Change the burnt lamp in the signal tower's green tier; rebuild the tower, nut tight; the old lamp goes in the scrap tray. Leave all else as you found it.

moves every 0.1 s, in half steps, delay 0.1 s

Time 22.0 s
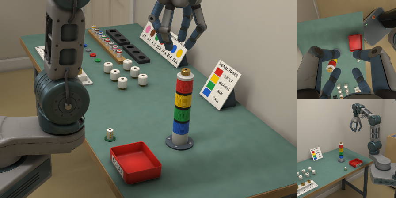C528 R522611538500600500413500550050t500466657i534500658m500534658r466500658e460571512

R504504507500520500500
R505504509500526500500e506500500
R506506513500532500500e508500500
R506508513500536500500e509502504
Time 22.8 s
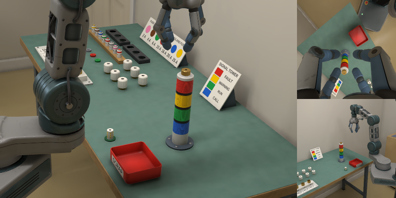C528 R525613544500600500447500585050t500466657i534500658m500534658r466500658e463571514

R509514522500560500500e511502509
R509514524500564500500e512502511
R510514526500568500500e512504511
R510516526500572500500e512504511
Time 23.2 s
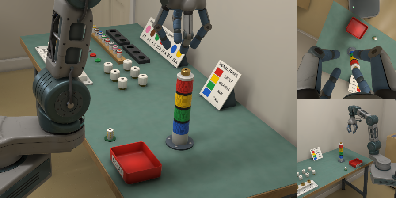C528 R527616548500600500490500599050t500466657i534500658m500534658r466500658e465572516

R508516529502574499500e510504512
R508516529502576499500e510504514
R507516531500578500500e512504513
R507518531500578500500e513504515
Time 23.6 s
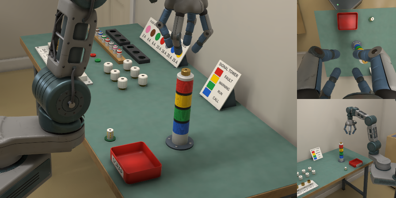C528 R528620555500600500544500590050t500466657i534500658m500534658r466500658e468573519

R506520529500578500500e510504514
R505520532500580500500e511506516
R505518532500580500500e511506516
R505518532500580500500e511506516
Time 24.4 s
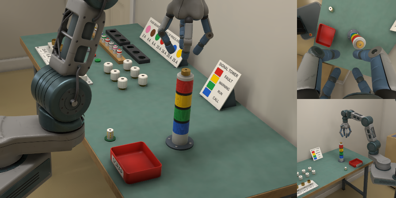C528 R531628568499600500600501495050t500466657i534500658m500534658r466500658e473575526

R502518529500568500500e506506515
R501518527500566500500e506506513
R499516525499562498500e505506511
R498514523501558498500e501506512
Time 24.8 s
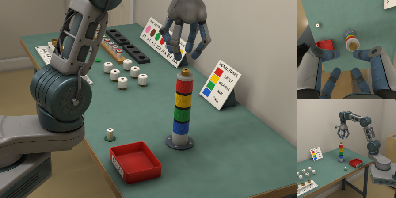C528 R531632574499600500585500448050t500466657i534500658m500534658r466500658e475576529

R500514521500554500500e503506512
R500514521500548500500e505504509
R499512519500544500500e502504508
R498510515500538500500e504504507
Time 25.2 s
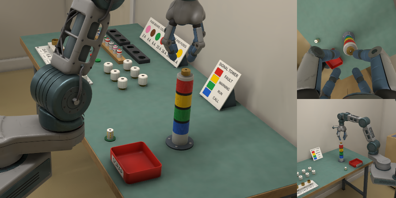C528 R531635579500600500559500419050t500466657i534500658m500534658r466500658e476578532

R498508513500534500500
R499508511502528499500
R498506509502522499500
R500504506500516500500
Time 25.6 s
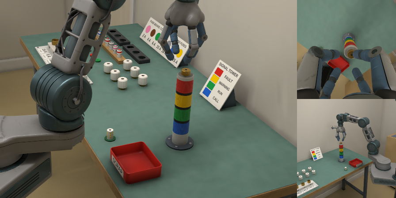C528 R530637581500600500538500408050t500466657i534500658m500534658r466500658e477578533

R501502504500510500500
hold
R498500501
hold
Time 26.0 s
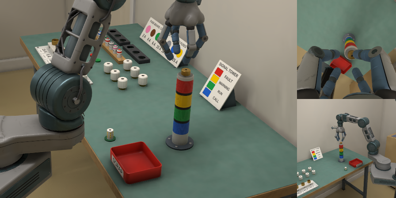C528 R530638582500600500532500405050t500466657i534500658m500534658r466500658e477578534

hold
hold
R504506499
R509514495
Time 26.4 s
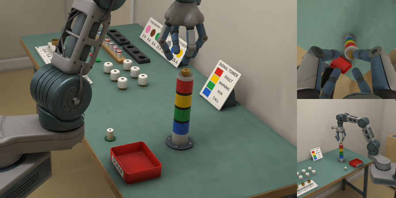C528 R530638582500600500533500405050t500466657i534500658m500534658r466500658e477578534

R517524493
R521532492
R517536495
R512532497t500505500i495500500m500495500r505500500
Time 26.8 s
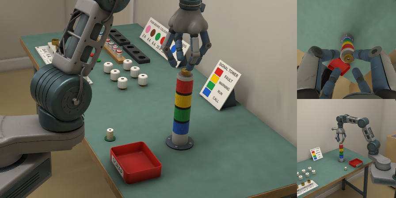C528 R534644581500600500533500405050t500466657i534500658m500534658r466500658e479579534

R505524496500502500500
R501516498t500505500i495500500m500495500r505500500
R498510501500500500500t500505500i495500500m500495500r505500500
Rt500505500i495500500m500495500r505500500
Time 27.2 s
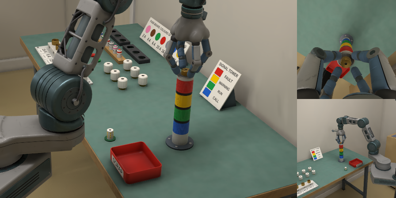C528 R535649580500600500532500405038t500472657i529500658m500529658r471500658e480580534

Rt500505500i495500500m500495500r505500500
R500498500t500505500i495500500m500495500r505500500
Rt500505500i495500500m500495500r505500500
Rt500505500i495500500m500495500r505500500
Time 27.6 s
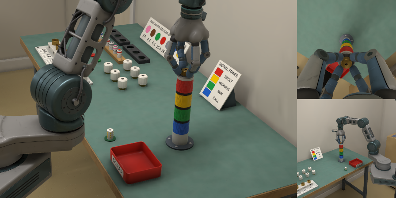C528 R535649581500600500532500405026t500478658i523500658m500523658r477500658e480580534

R500500500500492500500t500501500i495500500m500497500r501500500
R500500500500450500500t500502499i498500499m500497499r503500499
R500500500500406500500t500509496i488500494m500486494r514500494
R500500500500384500500t500516492i477500487m500476487r525500487
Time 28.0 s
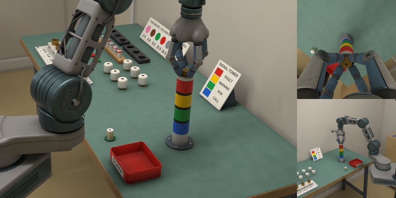C528 R535648581500600500554500416025t500479658i521500658m500522658r477500658e480580534

R500500500500380500500t500520489i471500482m500469481r531500481e510510491
R502500499500380500500m500471482
R502498499500380500500
R502498499500380500500r529500482
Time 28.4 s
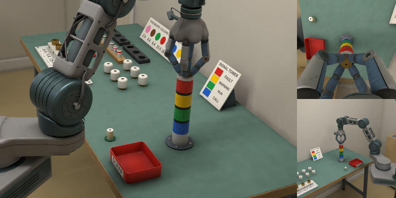C528 R534649581500600500599500488021t500480657i520500657m500520657r480500657e481582532

R502498499500380500500
R502498499500380500500
R502498501500380500500
R502498501500380500500e508510493
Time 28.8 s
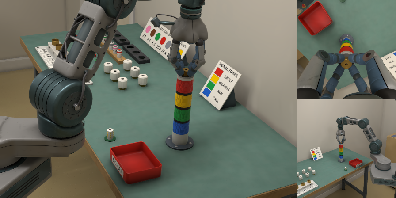C528 R534649580500600500572500570021t500480657i520500657m500520657r480500657e482582531

R502498501500380500500
R502498501500378500500
R502498501500380500500
R502498501500380500500
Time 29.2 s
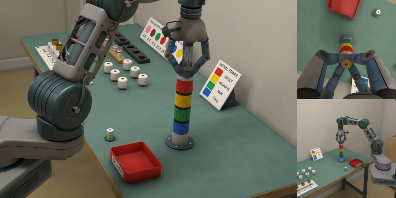C528 R534649580500600500491500600021t500480657i520500657m500520657r480500657e483584530

R502498501500380500500e503510497
R502498501502380499500
R502498501502380499500
R502498501500380500500
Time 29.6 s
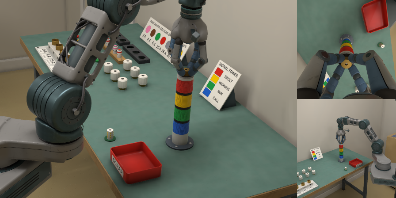C528 R534649580500600500411500546021t500480657i520500657m500520657r480500657e484585529

R501498502500380500500t500514493i479500488m500478488r522500488
R501498502502378499500t500505498i492500497m500492497r508500497
R501498502502386499500t500499500i501500500m500501500r499500500
R501498502499428498500t500497500i503500500m500503500r497500500
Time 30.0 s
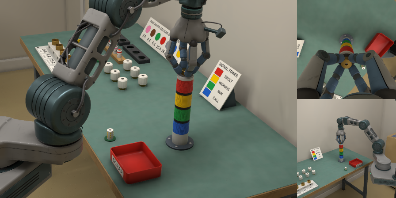C528 R535648580500600500404500471023t500480657i521500657m500521658r479500658e485587528

R501500502499482498500t500495499i505500499m500505499r495500499
R500500500500542500500t500493500i506500499m500506499r494500499e496492501
R500500500500588500500t500495501i506500500
R500500500500610500500i503500500m500502500r498500500
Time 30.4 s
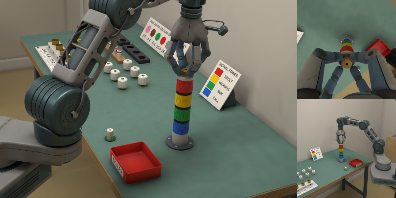C528 R535648581500600500404500472034t500473657i526500657m500527657r473500657e485587528

R500500500500614500500
R501500498500614500500
R500500500500614500500
R498500501500614500500
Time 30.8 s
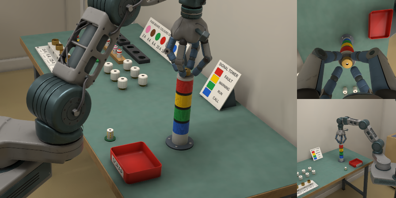C528 R535648581500600500415500553037t500472658i528500657m500528657r472500657e484586529

R498498501500612500500
R500500500500612500500
R500500500500614500500
R500500500500614500500
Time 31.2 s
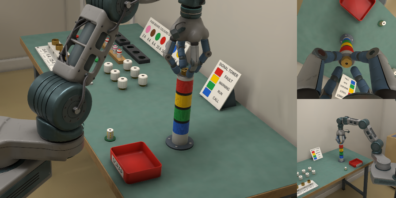C528 R535648581500600500483500598037t500472658i528500657m500528657r472500657e483584530

R500498500500612500500
R500500500500612500500
R500500500500612500500
R500500500500614500500
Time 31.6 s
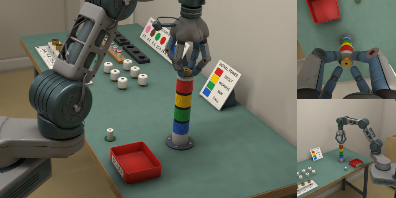C528 R535648581500600500561500579037t500472658i528500657m500528657r472500657e482583531

R500500500500614500500e499500498
R500500500502614499500
R500500500502612499500
R500500500500612500500
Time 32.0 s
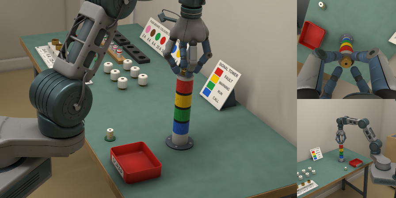C528 R535648580500600500600500496037t500472658i528500657m500528657r472500657e482582531

R500500500500612500500
R500500500500614500500
R500498500500614500500
R498500501500612500500
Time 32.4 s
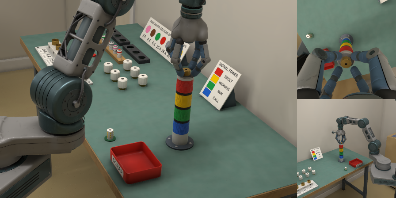C528 R535648580500600500572500430037t500472658i528500657m500528657r472500657e481581533

R500500500500612500500
R500500500500614500500e497498503
R500498500500606500500
R500500500500566500500
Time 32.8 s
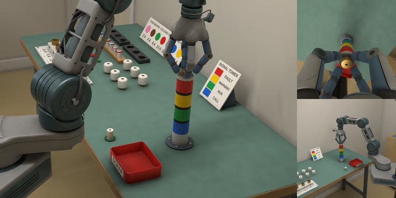C528 R535648581499600500497500400037t500472658i528500657m500528657r472500657e480580534

R500500500500524500500
hold
hold
Rt500506499i496500500m500495500r504500500
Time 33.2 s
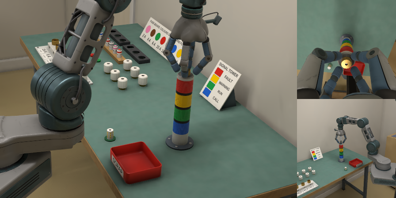C528 R535648580499600500477500403037t500472658i528500657m500528657r472500657e479580535

R498502501
Rt500505500r504500500
Rt500504500i496500500m500495500r504500500
Rt500504500m500495500r504500500
R500500500500490500500t500500501i496500500r504500500
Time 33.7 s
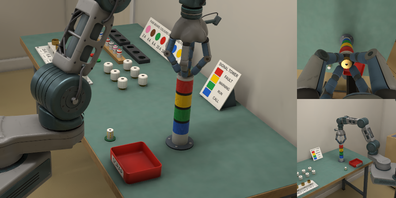C528 R535649581499600500478500403026t500478657i524500657m500523657r477500657e479580535

R500500500500452500500t500499500i496500501m500501500r499500500
R500500500500412500500t500501499i501500500m500498499r501500499
R500500500500392500500t500507497i494500497m500491496r507500497
R500500500500386500500t500511495i487500493m500484493r515500493
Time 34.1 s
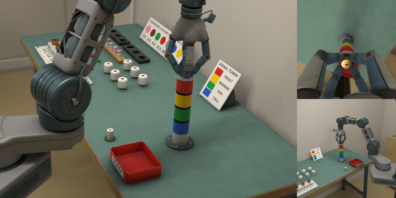C528 R535649580499600500511500401026t500478658i522500658m500523658r477500658e480580534

R500500500502386499500t500513494i482500491m500480490r519500491e509506487
R500498500502386499500
R502498499500386500500
R500498500500388500500i484500492
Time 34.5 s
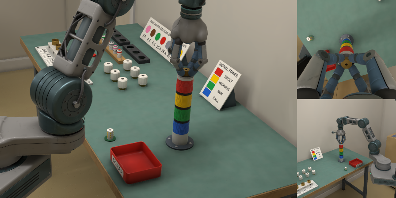C528 R534649580500600500581500442022t500480657i520500657m500521657r479500657e481581532

R500498500500388500500
R502498499500386500500
R502498499500386500500
R502498499500386500500e508510491
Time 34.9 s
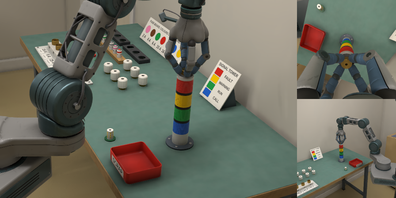C528 R534649580500600500595500532022t500480657i520500657m500521657r479500657e482582531

R502498501500388500500
R501498502500388500500
R501498502500386500500
R502498501500386500500
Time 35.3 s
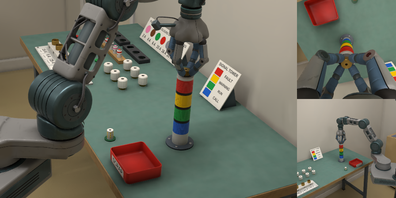C528 R534649580500600500540500591022t500480657i520500657m500520657r479500657e483583530

R502498501500386500500
R501498502500386500500
R501498502500388500500e502510493
R501498502502388499500
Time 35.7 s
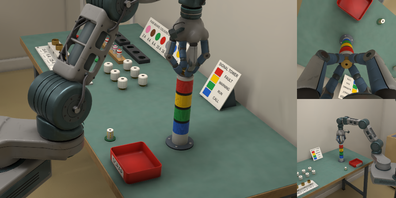C528 R534649580500600500468500595022t500480657i520500657m500521657r480500657e483584530

R500498500502386499500
R501498502500386500500
R501498502500386500500
R501498502500386500500t500509496i488500494m500485493r513500494
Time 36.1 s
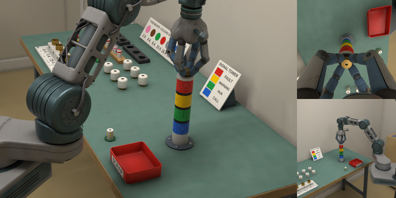C528 R534649580500600500408500540022t500480657i520500657m500521657r480500657e484586529

R500498500500386500500t500503499i496500498m500495498r504500498
R500498500500394500500t500499500i501500500m500501500r499500500
R500498500500434500500t500497500i503500500m500503500r497500500
R500500500502484499500t500495500i505500500m500505500r495500500
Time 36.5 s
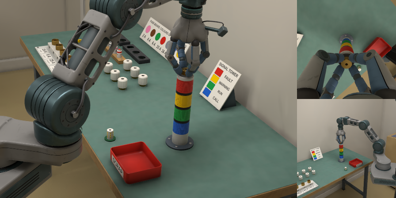C528 R535648580499600500411499455025t500478657i522500657m500522658r478500657e486588528

R500500500500542500500t500493500i506500500m500506499r494500500
R500500500500588500500t500495500r496500500
R499500502500610500500t500498500i502500500m500502500
R500500500500614500500
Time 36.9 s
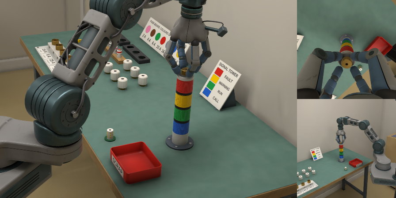C528 R535648581500600500402500481036t500472657i527500657m500528657r473500657e485587528

R499500498500614500500
R500500500500614500500
R500498500498614501500e497500505
R500498500500612500500
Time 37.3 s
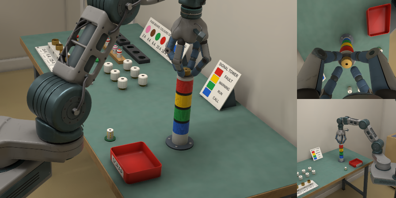C528 R535648581500600500428500569037t500472657i528500657m500528658r472500657e484585529

R500500500500612500500
R500500500500614500500
R501502502500612500500
R500500500500612500500
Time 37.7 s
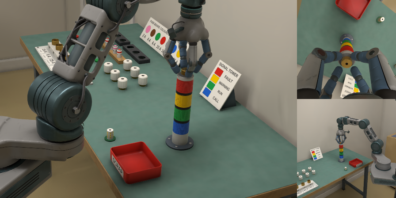C528 R535648581500600500493500600037t500472657i528500657m500528658r472500657e483584530

R499498498500614500500
R500500500500614500500e501500502
R500500500500612500500
R499500498501612502500
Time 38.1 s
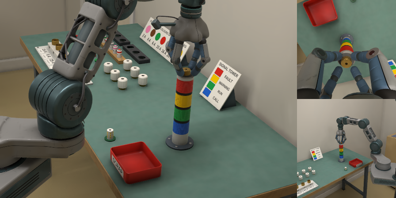C528 R535648581501600500569500572037t500472657i528500657m500528658r472500657e482583531

R498500501500612500500
R500500500500614500500
R501498502500614500500
R500500500500614500500
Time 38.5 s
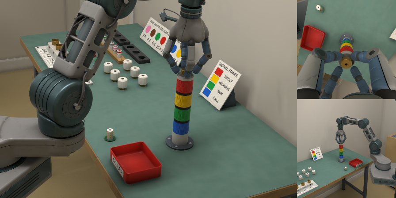C528 R535648581500600499600500497037t500472657i528500657m500528658r472500657e482582532

R500502500500612500500
R500500500502612499500e498496501
R500498500500614500500
R499498498500614500500
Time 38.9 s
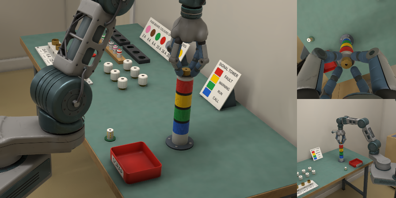C528 R535648581500600500565500424037t500472657i528500657m500528658r472500657e481581533

R499500502499612498500e493496504
R500500500500604500500
R501500498500568500500
R500500500
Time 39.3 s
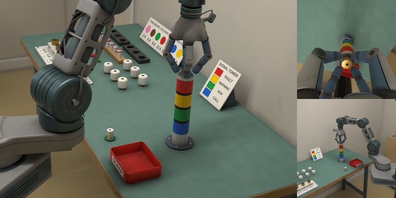C528 R535648581500600500489500401037t500472657i528500657m500528658r472500657e480580534

hold
hold
Rt500505500i496500500m500495500r504500500
hold
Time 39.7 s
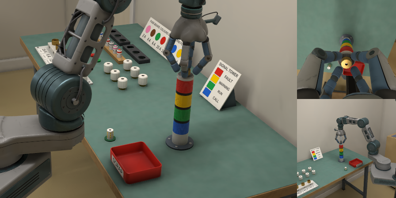C528 R535648580500600500478500402037t500472657i528500657m500528658r472500657e480580534

Rt500505500i496500500m500495500r504500500
Rt500505500i496500500m500494500r504500500
R500502500500498500500t500505500i496500500m500495500r504500500
R500500500500490500500t500502500i496500500m500499499r504500500
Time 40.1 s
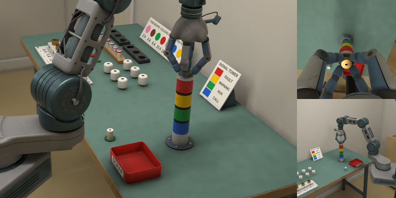C528 R535648580500600500478500402026t500478657i523500657m500523658r477500657e480580534

R500500500500452500500t500499499i496500500m500500499r499500500
R500502500500412500500t500504498i497500498m500494497r504500498
R500500500500392500500t500509496i491500495m500486494r511500495
R500500500500388500500t500513495i485500492m500480492r518500492
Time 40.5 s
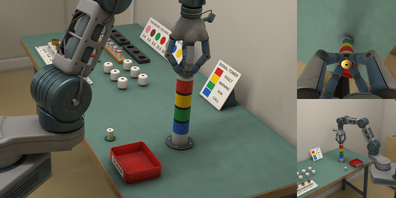C528 R535648581500600500522500403024t500479657i521500657m500522657r478500657e480580533

R500500500500386500500t500513494i483500492m500480491r519500491
R500498500500386500500i484500492r518500491
R500498500500386500500e510508491
R502500499500388500500
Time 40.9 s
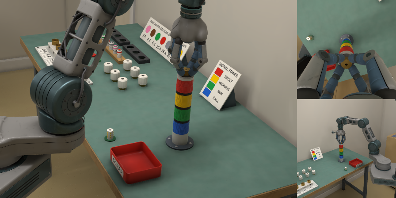C528 R534648581500600500582500443021t500480657i520500656m500521658r479500657e481581533

R502500499500388500500
R502498499500388500500
R502498499500386500500
R502498499500386500500
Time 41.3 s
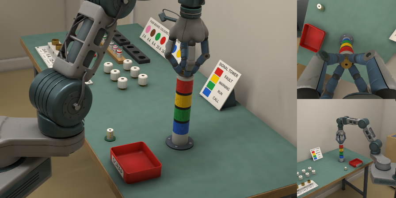C528 R534648581500600500598500522021t500480657i520500656m500520658r479500657e482582531

R502498501500386500500e508510493
R502498501500388500500
R502498501500388500500
R502498501500386500500
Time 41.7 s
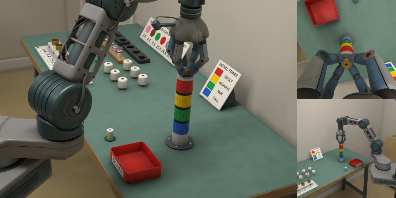C528 R534648580500600500540500592021t500480657i520500657m500520658r479500657e483584530

R502498501500386500500
R502498501500386500500
R502498501500388500500
R502498501500388500500e503510497
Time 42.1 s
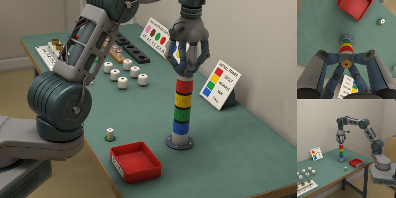C528 R534648580500600500468500595021t500480657i520500657m500520658r479500657e483584530

R501498502502386499500
R501498502502386499500
R501498502500386500500
R501498502499386498500t500509496i488500494m500485493r513500494
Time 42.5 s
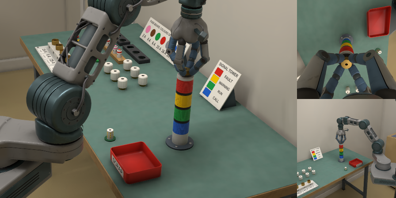C528 R534648580500600500408500540021t500480657i520500657m500521658r479500657e484586528

R501498502502388499500t500503499i496500498m500495498r505500498
R501498502500396500500t500499500i501500500m500501500r499500500e503510497
R501500502500432500500t500497500i503500500m500503500r497500500
R500500500500482500500t500495500i505500500m500505500r495500500
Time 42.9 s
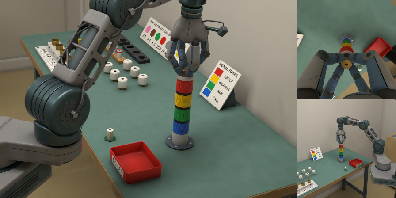C528 R535648580500600500408500461024t500479657i521500657m500522658r478500657e485588528

R500500500500542500500t500493500i506500500m500506499r493500500
R500500500500590500500t500495500r496500500
R500500500500610500500i502500500m500502499
R499500498500614500500
